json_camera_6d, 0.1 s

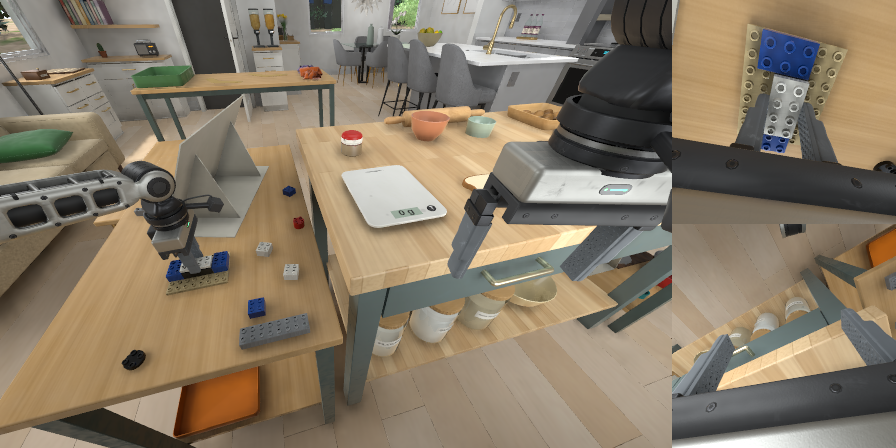R 186 42 248, 0 76 65, -100 -2 2, 110. L -320 86 551, 0 76 65, 26 63 -73, 31. Base. Camera 463, 0 -76 -65
{"right": {"position": [0.186, 0.042, 0.248], "rotation": [-0.028, 0.650, -0.760, -1.000, -0.018, 0.021], "gripper": 0.110}, "left": {"position": [-0.320, 0.086, 0.551], "rotation": [0.966, -0.173, 0.193, 0.259, 0.630, -0.732], "gripper": 0.031}, "base": [0.000, 0.000, 0.000]}

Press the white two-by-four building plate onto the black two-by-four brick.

{"right": {"position": [0.186, 0.042, 0.249], "rotation": [-0.028, 0.648, -0.761, -1.000, -0.018, 0.022], "gripper": 0.110}, "left": {"position": [-0.320, 0.098, 0.561], "rotation": [0.966, -0.173, 0.193, 0.259, 0.627, -0.735], "gripper": 0.021}, "base": [0.000, 0.000, 0.000]}
